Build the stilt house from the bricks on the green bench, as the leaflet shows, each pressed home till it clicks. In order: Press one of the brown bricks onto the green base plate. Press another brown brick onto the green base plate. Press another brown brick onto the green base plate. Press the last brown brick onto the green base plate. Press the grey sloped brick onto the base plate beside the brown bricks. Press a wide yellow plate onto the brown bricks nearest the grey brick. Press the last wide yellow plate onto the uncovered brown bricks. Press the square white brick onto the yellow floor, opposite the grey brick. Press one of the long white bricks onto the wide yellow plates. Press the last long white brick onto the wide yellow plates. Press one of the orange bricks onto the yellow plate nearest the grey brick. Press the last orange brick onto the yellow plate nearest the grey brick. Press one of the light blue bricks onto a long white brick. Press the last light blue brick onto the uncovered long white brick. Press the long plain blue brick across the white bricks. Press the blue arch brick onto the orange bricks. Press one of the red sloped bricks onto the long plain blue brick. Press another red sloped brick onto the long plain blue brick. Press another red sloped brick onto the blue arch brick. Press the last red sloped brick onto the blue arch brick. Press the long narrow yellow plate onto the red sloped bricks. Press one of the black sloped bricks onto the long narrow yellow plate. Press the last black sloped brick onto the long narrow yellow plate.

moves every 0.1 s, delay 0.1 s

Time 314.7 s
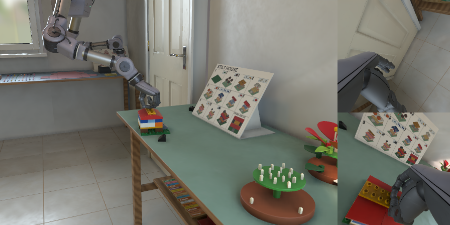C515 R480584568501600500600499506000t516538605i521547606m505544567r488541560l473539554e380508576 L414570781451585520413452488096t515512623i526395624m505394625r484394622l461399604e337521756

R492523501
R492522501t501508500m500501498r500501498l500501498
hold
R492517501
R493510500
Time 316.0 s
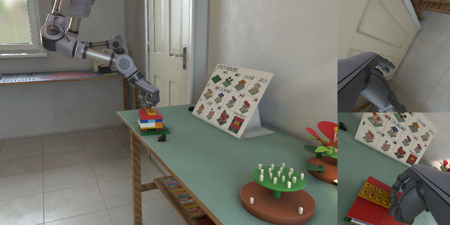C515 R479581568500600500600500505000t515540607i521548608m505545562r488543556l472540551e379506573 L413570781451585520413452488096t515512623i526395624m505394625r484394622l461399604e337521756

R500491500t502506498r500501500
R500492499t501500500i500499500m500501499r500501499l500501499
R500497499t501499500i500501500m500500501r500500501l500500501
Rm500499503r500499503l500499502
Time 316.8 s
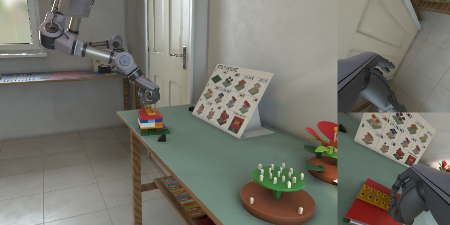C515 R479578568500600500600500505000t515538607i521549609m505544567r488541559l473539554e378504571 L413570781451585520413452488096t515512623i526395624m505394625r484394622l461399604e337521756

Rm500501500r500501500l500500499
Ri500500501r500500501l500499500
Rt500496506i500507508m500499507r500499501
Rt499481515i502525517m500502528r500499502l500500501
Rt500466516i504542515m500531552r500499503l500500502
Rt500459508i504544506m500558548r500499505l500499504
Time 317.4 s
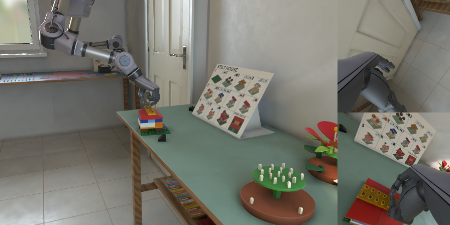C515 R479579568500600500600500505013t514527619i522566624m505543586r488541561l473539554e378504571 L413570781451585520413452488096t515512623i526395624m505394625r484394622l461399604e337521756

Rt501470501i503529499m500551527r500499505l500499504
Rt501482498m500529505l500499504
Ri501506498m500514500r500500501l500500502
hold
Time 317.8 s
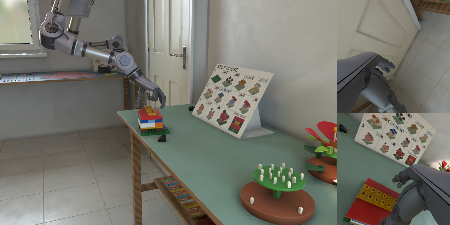C515 R479579568500600500600500505096t515490623i526604625m505599625r489540566l473537559e378504571 L413570781451585520413452488096t515512623i526395624m505394625r484394622l461399604e337521756

R500500501t500506501i500499500m500497500
R502499507500499500500t500510501i500496500m500490500
R505498516500497500500t499512501i499494500m500488500
R509496528500495500500t499511500i499493499m500490500
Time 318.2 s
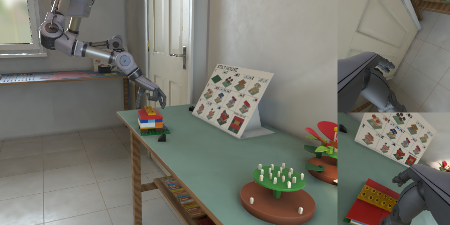C515 R480578569500600500600500506086t515496624i525598627m505597625r489540566l473538560e379506572 L413570781451585520413452488096t515512623i526395624m505394625r484394622l461399604e337521756

R512495538500492500500t500511500m500490500
R514494546500489500500t500511500i500494499m500490500
R515493549500487500500t500511500i499493500m500489500
R516492552500485500500t500505500i499491500m500495500
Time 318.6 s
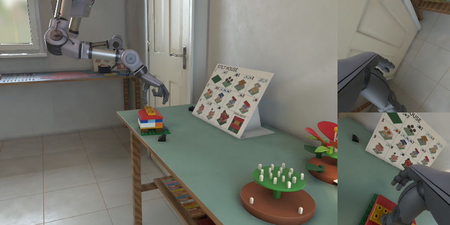C515 R486576586500600500598500519062t515510624i524590625m505584625r489540566l473538560e383515583 L413570781451585520413452488096t515512623i526395624m505394625r484394622l461399604e337521755

R517492553501483500500t500503500i499490500m500495500
R516493551501483500500t500503500i500495500m500496500
R516493551500482500500i500496500
R516493551500482500500t500501500i500499500m500499500
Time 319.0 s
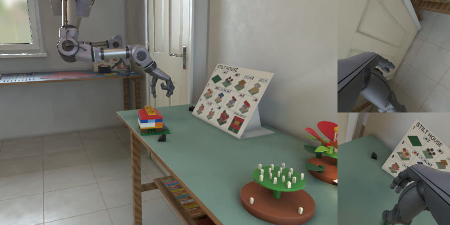C515 R493573608500600500591500542049t515515624i523580626m505577625r489540566l473538560e393523599 L413570781451585521413452488096t515512623i526395624m505394625r484394622l461399604e337521755

R516493551500483500500t500506499i500496499m500497499r500500499l500500499
R515493550500485500500t500501500i500497500m500500499r500500501l500500499
R516493551501485500500t500504500m500498500r500500499
R515494547501488500500t500499500m500501500r500500501l500500501
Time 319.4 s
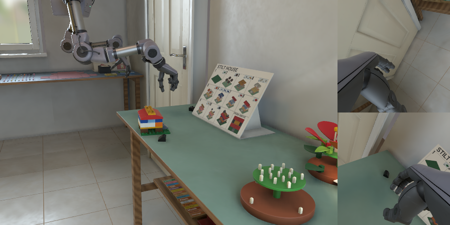C515 R500570629500600500578500563043t515518624i523576625m505575625r489540566l473538559e404526618 L413570781451585521413452488096t515512623i526395624m505394625r484394622l461399604e337521755

R513494542500490500500t500499500m500501501l500500501
R509495533500493500500
R507497524500496500500
R504498512
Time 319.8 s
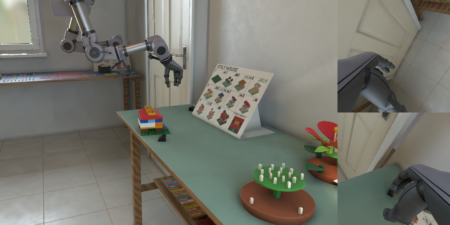C515 R506568646500600500568500573043t515518624i523576626m505576626r489540567l473538560e412525631 L413570781451585521413452488096t515512623i526395624m505394625r484394622l461399604e337521756

Rr500500499
hold
hold
hold
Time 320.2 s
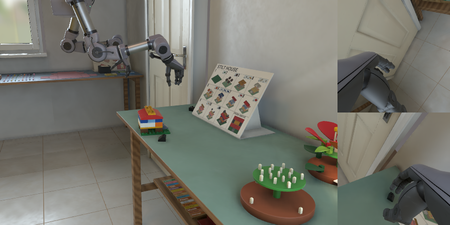C515 R507567648500600500568500573044t515518624i523576626m505576626r489540566l473538560e412525632 L413570781451585520413452488096t515512623i526395624m505394625r484394622l461399604e337521756

B509500500
B524500500
B539500500
R506498501500499500500 B546500500
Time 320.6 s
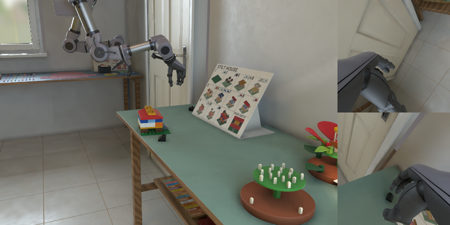C515 R515568649500600500568500573044t515518624i523576626m505576626r489540566l473538560e420525633 L421570782451585520413452488096t515512623i526395624m505394625r484394622l461399604e346521757

B543500500
B531501500
B515501500
hold
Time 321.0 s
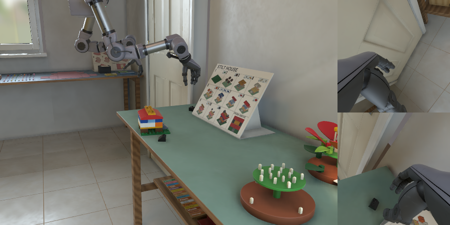C515 R530567651500600500567500574044t515518624i523576626m505576626r489540566l473538560e435525634 L437570784451585520413453488096t515512623i526395624m505394625r484394622l461399604e360521758

hold
hold
hold
hold
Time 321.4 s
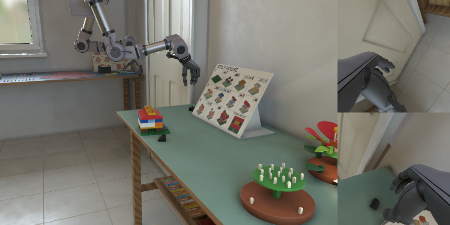C515 R528567650500600500567500574044t515518624i523576626m505576626r489540566l473538560e434525634 L435570784451585520413452488096t515512623i526395624m505394625r484394622l461399604e359521758

hold
R501509502
R504519504
R506531507500500501500
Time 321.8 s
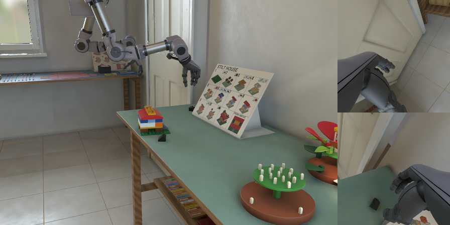C515 R529571651500600500567500574044t515518624i523576626m505576626r489540566l473538560e435525635 L435570784451585520413452488096t515512623i526395624m505394625r484394622l461399604e359521758

R508540509499500502500
R509546510499500502500
R508548509499500502500
R505545506
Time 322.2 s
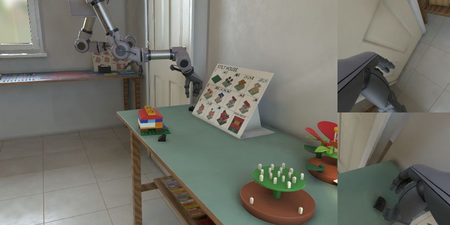C515 R532590655496600499567503574044t515518624i523576626m505576626r489540566l473538560e442522639 L435570784451585520413452488096t515512623i526395624m505394625r484394622l461399604e359521758

R503536503
R501527501
R501520500
R501511500
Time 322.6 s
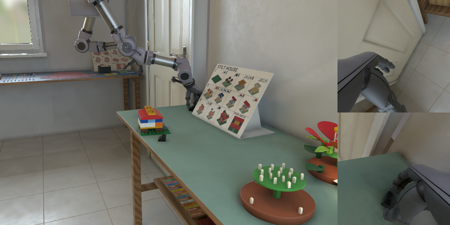C515 R533603656496600499567504574044t515518624i523576626m505576626r489540566l473538560e449519640 L435570784451585520413452488096t515512623i526395624m505394625r484394622l461399604e359521758

R500504500
hold
hold
hold
hold
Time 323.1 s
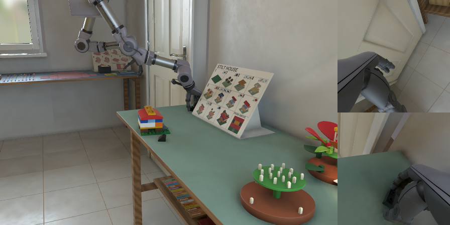C515 R533604656496600499567503574044t515518624i523576626m505576626r489540566l473538560e449518640 L435570784451585520413452488096t515512623i526395624m505394625r484394622l461399604e359521758

R499500501m500500499
hold
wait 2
R501500500t500501501i500498500m500499501
Rt500505501i499494500m500496501
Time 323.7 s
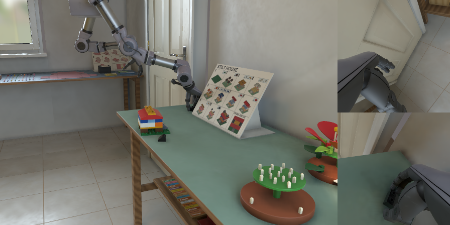C515 R533604656496600499567503574043t515518624i523576626m505576625r489540566l473538560e449518640 L435570784451585520413452488096t515512623i526395624m505394625r484394622l461399604e359521758

Rt500505500
Rt500506500i499494500m500495500
Rt500506500i499494500m500494500
Rt500505500i499494500m500494500
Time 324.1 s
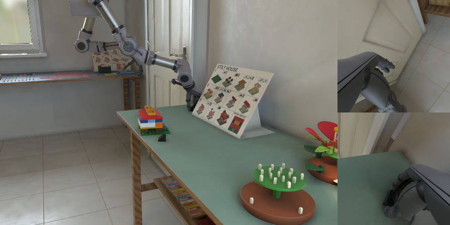C515 R533604656496600499567503574030t515524625i522568626m505570626r489540566l473538560e449518640 L435570784451585520413452488096t515512623i526395624m505394625r484394622l461399604e359521758

Rt500500499i500499500m500494500
Rt501509498i500495499m500497499
R500499500t502525493i499488497m500491496r500500498l500500498
R500492500t504538486i498481494m500485493r500500497
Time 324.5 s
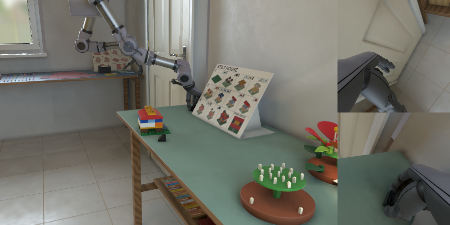C515 R533604656496600499567503574027t515525625i522567626m505567626r489540565l473538559e449518640 L435570784451585520413452488096t515512623i526395624m505394625r484394622l461399604e359521758

R499484500t505540483i498479492m500482492r500500497l500500497
R495477498500502500500t505540482i498478491m500481491r500500497
R490475495500504501500r500500497l500500498
R479476489500506501500i498478492r500500497l500500498
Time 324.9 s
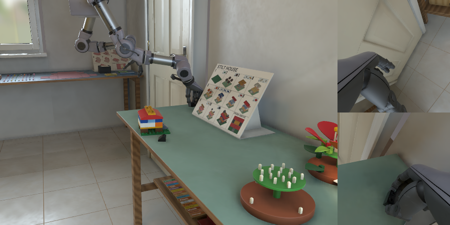C515 R531595655496600499569504572025t514527624i522566625m505567625r489540561l473538556e442522639 L435570784451585520413452488096t515512623i526395624m505394625r484394622l461399604e359521758

R470477483500509500500r500501497l500500498
R460479479500512500500
R455482477500514500500t507539482r500501498l500501498
R453484476500515500500
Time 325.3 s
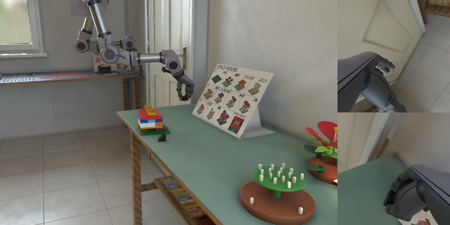C515 R516586647497600499580503560025t514527624i522567626m505567625r488541558l473538554e420529635 L435570784451585520413452488096t515512623i526395624m505394625r484394622l461399604e359521758

R453485475500516501500r500501498l500501498
R454485475500517501500
R454486475500516500500
R453486475500515500500t506539483r500501499l500501499
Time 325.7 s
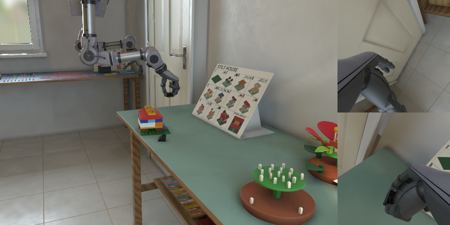C515 R496579638497600500592503539025t515527624i522567626m505567625r488542556l473539552e396529629 L435570784451585520413452488096t515512623i526395624m505394625r484394622l461399604e359521758

R453486475500515500500
R457486477500513500500
R462488480500509500500
R472492485500506501500
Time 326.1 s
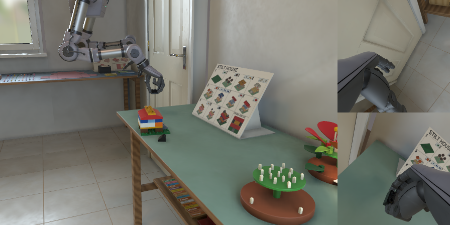C515 R477573629497600501598503522025t515527624i522567626m505567625r488543555l472540551e375522621 L435570784451585520413452488096t515512623i526395624m505394625r484394622l461399604e359521758

R480494489500504501500
R490497495
hold
R500500500
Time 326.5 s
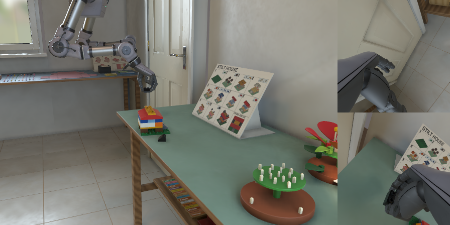C515 R472571626496600501598503518025t515527624i522567626m505567625r488543555l472540551e369519618 L435570784451585520413452488096t515512623i526395624m505394625r484394622l461399604e359521758

hold
B500499500
B500492500
B500479500
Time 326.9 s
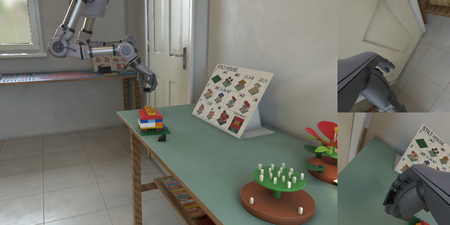C515 R472571625496600501598503518025t515527624i522567626m505567625r488543555l472540551e369519617 L435570784451585521413452488096t515512623i526395624m505394625r484394622l461399604e359521757

B500463500
B500451499
B500443499
B500440500
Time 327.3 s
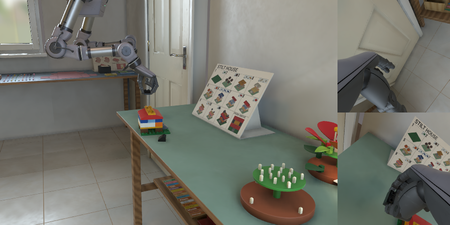C515 R474571606496600501598503518025t515527624i522567626m505567625r488543555l472540551e372519598 L437570764451585520413452488096t515512623i526395624m505394625r484394622l461399604e361521739

B500442500
B500449499
B500459499
B500473500
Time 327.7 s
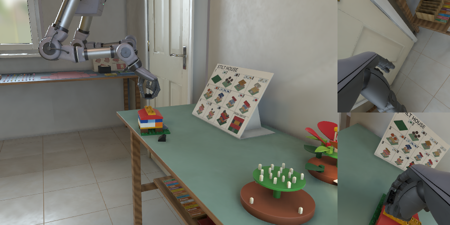C515 R476571583496600501598503518025t515527624i522567626m505567625r488543555l472540551e374519575 L440570741451585520413452488096t515512623i526395624m505394625r484394622l461399604e364521716

B500489500
hold
hold
hold
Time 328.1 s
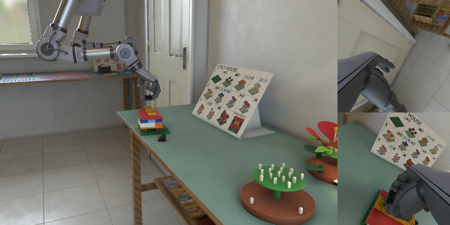C515 R477571581496600501598503518025t515527624i522567626m505567625r488543555l472540551e374519573 L440570739451585521413452488096t515512623i526395624m505394625r484394622l461399604e364521713

hold
hold
hold
R501504501
R501509501
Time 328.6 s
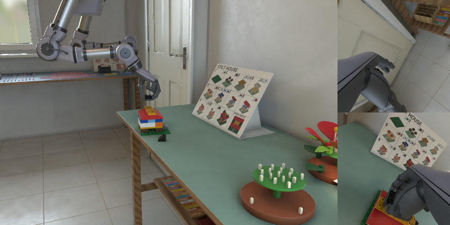C515 R477571581496600501598503518025t515527624i522567626m505567625r488543555l472540551e374519573 L440570739451585521413452488096t515512623i526395624m505394625r484394622l461399604e364521713

R501512502
R500512501
R500507500
hold
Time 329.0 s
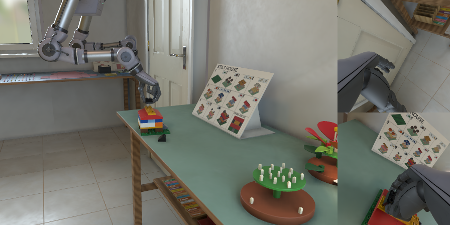C515 R477576581496600501598504518025t515527624i522567626m505567625r488543555l472540551e375520575 L440570739451585521413452488096t515512623i526395624m505394625r484394622l461399604e364521713

hold
R500500500
hold
R498502501502499500500
R496503501503499500500
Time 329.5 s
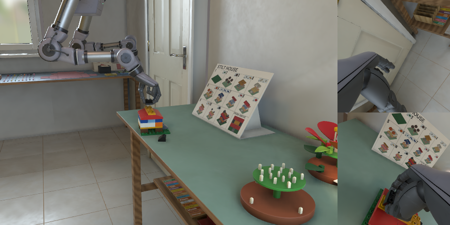C515 R477576581496600502598503518025t515527624i522567626m505567625r488543555l472540551e375520574 L440570739451585521413452488096t515512623i526395624m505394625r484394622l461399604e364521713

R497504500
R499504500
R501503501
R501503500
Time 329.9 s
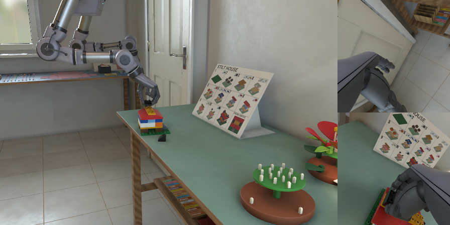C515 R476578581496600504598503519025t515527624i522567626m505567625r488543555l472540551e374519573 L440570739451585521413452488096t515512623i526395624m505394625r484394622l461399604e364521713

R501503499
R501503499
R500504500
R499506500
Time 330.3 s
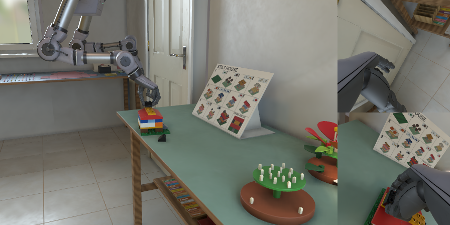C515 R476579581496600504598503519025t515527624i522567626m505567625r488543555l472540551e375519573 L440570739451585521413452488096t515512623i526395624m505394625r484394622l461399604e364521713

R498508500
R498510500
hold
hold
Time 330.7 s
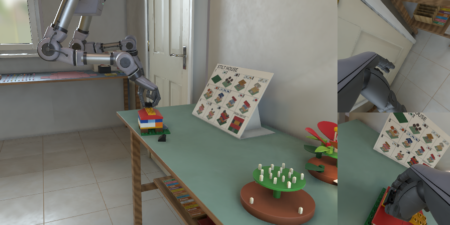C515 R477580581497600504598502519025t515527624i522566626m505567625r488543555l472540551e375519574 L441570739451585521413452488096t515512623i526395624m505394625r484394622l461399604e364521713

R499504500t503531489i499483495m500486495
R499501500t501511498i500494499m500495499
R500500500t500499500i500501500m500500499
Rm500500499
Rm500500499
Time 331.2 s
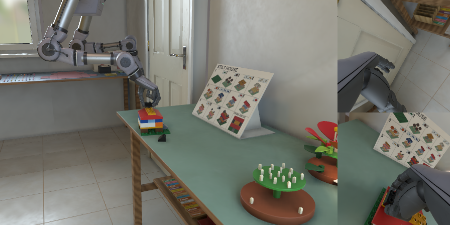C515 R477580581496600504598503519029t515524625i522568626m505568625r488543555l472540551e375520573 L441570739451585521413452488096t515512623i526395624m505394625r484394622l461399604e364521713

Rt500500499i500501500m500501500
Rt500498500i500503500m500503500
Rt500493499i501506499m500507500r500499503l500499502
Rt500493500i501506499m500507500r500499505l500499504
R500495500t500496500i500504500m500504500r500499505l501498505
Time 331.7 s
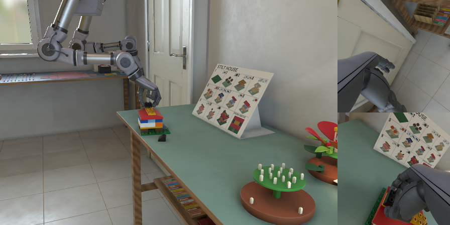C515 R476580581496600504598503519038t515520624i523573625m505574625r488542557l473539552e375520573 L440570739451585521413452488096t515512623i526395624m505394625r484394622l461399604e364521713

R500487500m500500501r500499506l500499505
R503482500i500501500m500500501r500499505l500499504
R506482501499500499500i500501500r500499504
R511486503498500498500m500501500
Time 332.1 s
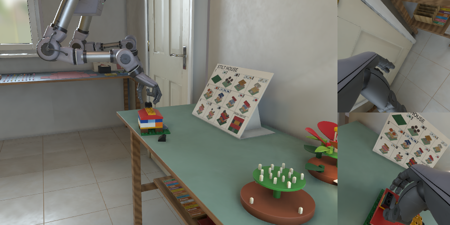C515 R477575581497600504598503519043t515518624i523576625m505576626r489541564l473537558e375519573 L440570739451585521413452488096t515512623i526395624m505394625r484394622l461399604e364521713

R516491506498500498500l500500501
R516498505498500498500r500500501
R510505503
R504509501499500499500
